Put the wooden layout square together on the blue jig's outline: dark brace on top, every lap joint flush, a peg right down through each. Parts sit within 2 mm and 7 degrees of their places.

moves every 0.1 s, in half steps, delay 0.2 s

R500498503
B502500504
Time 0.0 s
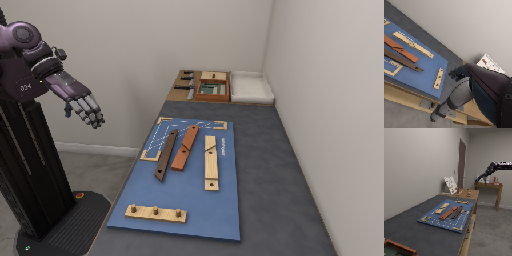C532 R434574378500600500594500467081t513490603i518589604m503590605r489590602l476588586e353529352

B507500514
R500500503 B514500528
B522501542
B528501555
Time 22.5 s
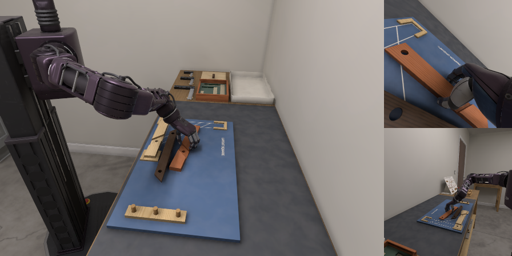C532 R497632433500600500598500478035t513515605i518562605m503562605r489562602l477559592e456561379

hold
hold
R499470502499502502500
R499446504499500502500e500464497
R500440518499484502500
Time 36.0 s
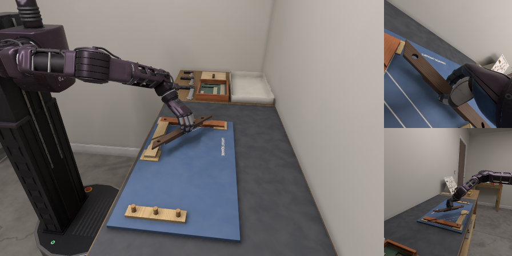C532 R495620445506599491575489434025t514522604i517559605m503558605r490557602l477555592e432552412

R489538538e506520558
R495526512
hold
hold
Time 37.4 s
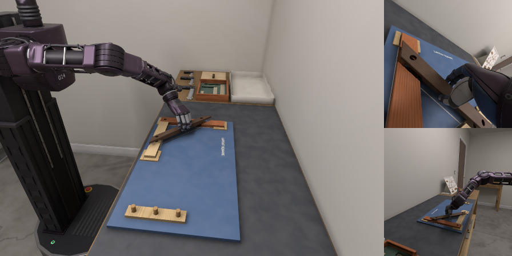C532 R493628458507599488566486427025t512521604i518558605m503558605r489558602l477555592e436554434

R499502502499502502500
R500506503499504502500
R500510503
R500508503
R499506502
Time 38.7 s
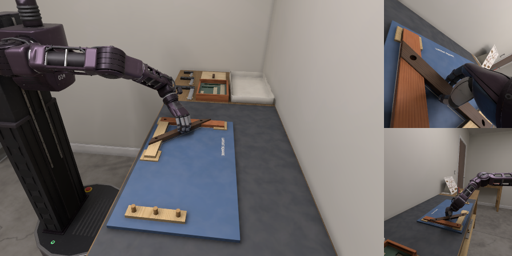C532 R492631459506599488565487425025t512522604i518559605m503559605r489558602l477555592e436557436

R503504497514500512500
R501502498
hold
hold
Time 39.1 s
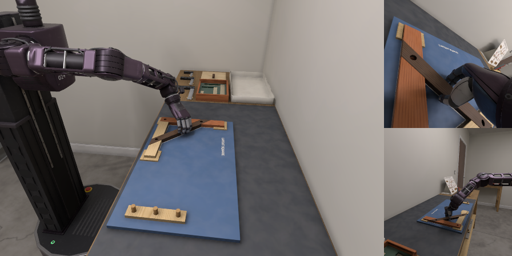C532 R493632459498600498566500425025t512521604i518558605m503558605r489558602l477555592e436558433

Rt501525491i499486496m500493498
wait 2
Rt500513496i500493498m500497499r500498499
Rt499500500i501500500m501500500r500499500
Rt500498500i500502500m500502500r500502500l500502500
Rt500496500i500504500m500504500r500504500l500505500
Rt500493500i500507500m500508500r500506500l500511500
Rt500493500i500508500m500505500r500506500l500511500
Rt500496500i499507500m500502500
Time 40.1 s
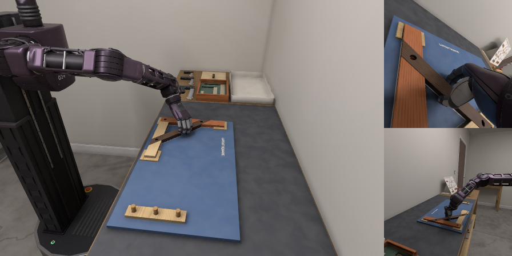C532 R493632459497600498566500425030t512518604i518561605m503561605r489560602l477557592e436558433

Rt500499500i499505500
R499496502t500501500
R497488500
R497476500i500497500
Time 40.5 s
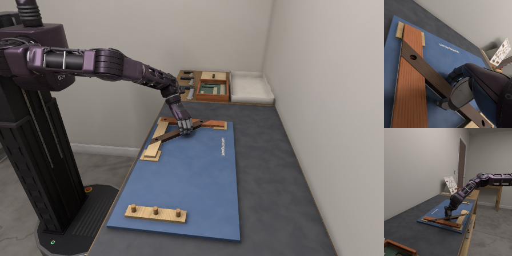C532 R493632459497600498566500425042t512513604i517570605m503565605r489565602l477568592e436558433

R499464502i500495500
R499466502
R497480503
hold
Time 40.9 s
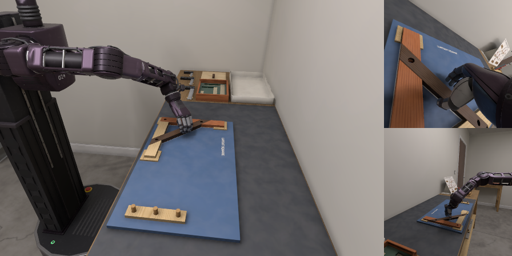C532 R493628459498600498566500425041t512513604i517568605m503565605r489566602l477568592e436555431

hold
hold
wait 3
Rt500499500i500501500
Rt500494501i501507502m500504501r501495499l500498500
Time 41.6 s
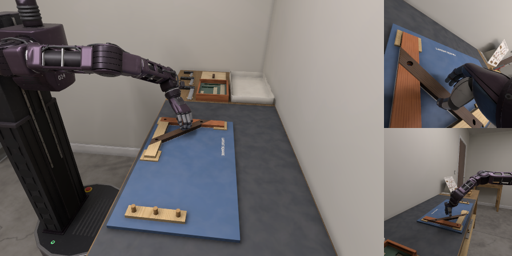C532 R492626459497600498566500425040t512513604i517565605m503565605r489566602l477568592e436554431

Rt500486501i502514501m501512501r501481490l502486497
Rt500480499i502520499m502519500r502471473l505471486
Rt500482498i502514498m502520499r502476461l506468467
Ri501509498r502487468l503480464
Rr501497483l501495474
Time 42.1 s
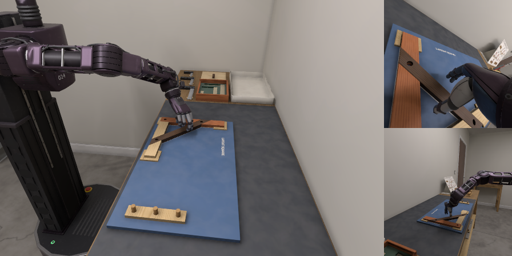C532 R492626459497600498566500425072t512497605i519583606m505580606r490540583l480544584e436554431

Rl500500491
Rr500501496l500501497
R498490487l500501498e499486492
R498476465500498500500r500500498l500500499
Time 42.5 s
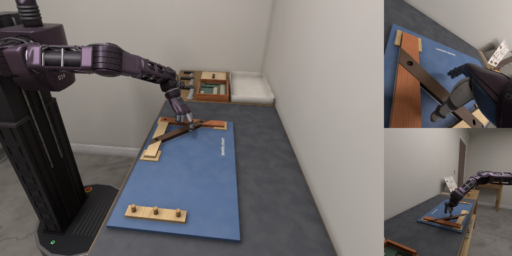C532 R492626459497600498566500425081t512489603i520589604m505590605r492533558l482532552e436554431

R498468431500496500500l500500499
R498470397501494498500
R499476374501492498500e473470399
R499482365500492500500e465474399
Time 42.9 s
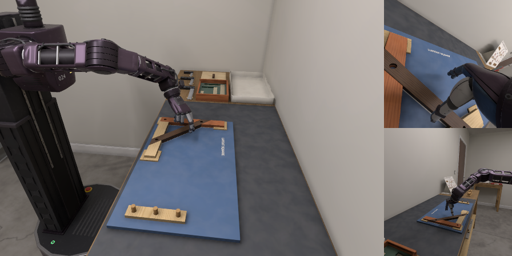C532 R493621449498600498567500426081t512489603i520589604m505590605r492534556l482533550e435549425

R499486365500492500500t500512501i500489501m500488500e459482405
R499490365500492500500i500488501e454492409
R499492368501492498500t500514501i500488500m500488500e450508411
R499492365501494498500t500512500i500490500m500488500e448516416
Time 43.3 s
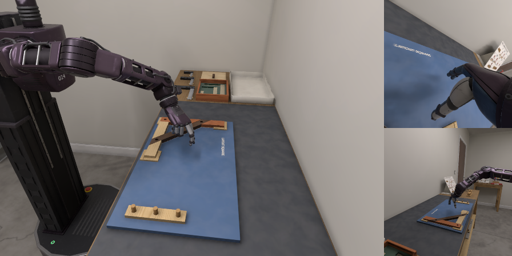C532 R493618418498600499572500431069t512498604i520579606m505580605r492534556l482533550e426544400

R496496366500494500500t500512500i500489500m500488500
R497498367500492500500t500512500i500489500m500488500
R499500368498492499500t500511500i500489500m500488500e453528447
R499502365500492497500t501501500i500499500m500499500
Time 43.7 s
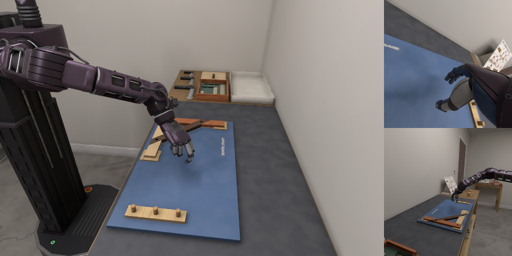C532 R492617390498600500576501434042t512512605i520566606m505566605r492534556l482533550e416547385

R499506365500492497500t501510498i499494499m500495499r500500498l500500499
R498510370500492497500t500504500i500496500m500497500r499500500l501500500
R499518389498494499500
R498526428498496499500t500506499i500496499m500496499r500501500
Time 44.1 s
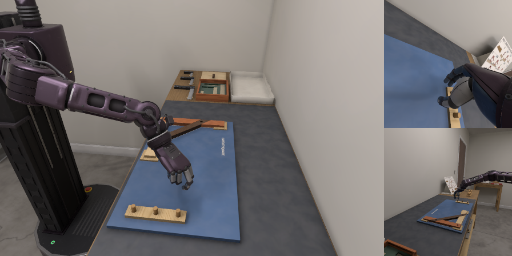C532 R492619366499600500579501438028t513520604i519560605m505561605r492534555l482533550e410552379

R500524463t500499500i500499500m500499500
R499512489t500499500
hold
Ri500501500r500500501
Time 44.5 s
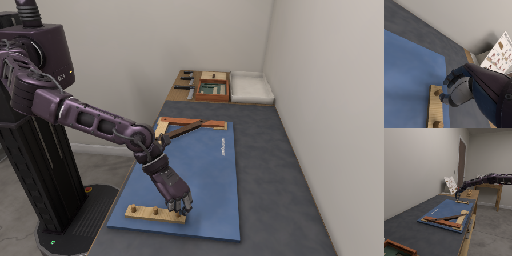C532 R492623352500600500580500441021t513523604i520557605m505557605r492534555l483533550e410559378

hold
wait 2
R499498504
hold
R499498504
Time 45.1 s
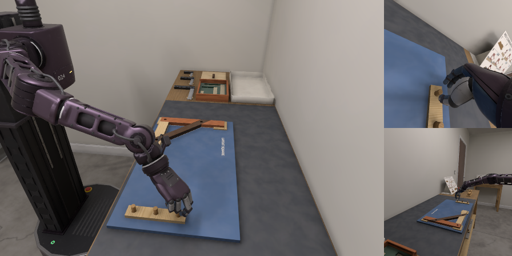C532 R492624352500600500580500440024t512522604i520558605m505557605r492534556l483533550e410559379

hold
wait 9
R496514502
R495530503502500501500t500504500i500495500m500495500
R495526503
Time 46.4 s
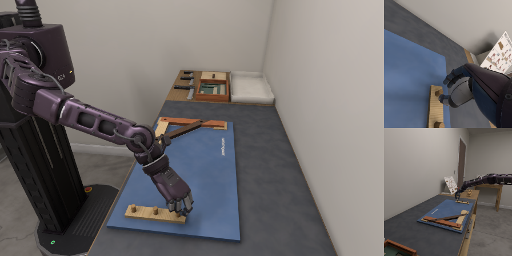C532 R492624352500600500580500440024t512522604i520558605m505557605r492534556l483533550e410559379

Rt500504500i500495500m500495500
Rt500504500i500495500m500495500
R497498503i500495500m500495500
Rt500504500i500496500
